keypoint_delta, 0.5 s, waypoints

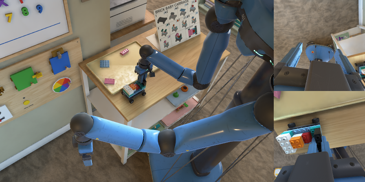R 117 1044 885, 0 100 0, 78 0 62, 15. L -125 894 364, 0 100 0, -16 0 99, 94. Base. Camera 1155, 7 79 60, 100 -8 0

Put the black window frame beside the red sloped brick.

R500496499512499511489499493 L500500501500500498500499498 B500500500
